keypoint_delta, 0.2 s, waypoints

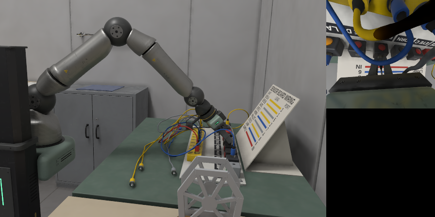R 265 342 1075, 65 76 9, -15 1 99, 14. Base. Camera 413, 1 21 98, 100 -3 0

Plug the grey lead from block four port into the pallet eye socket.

R500499500499498513504498486
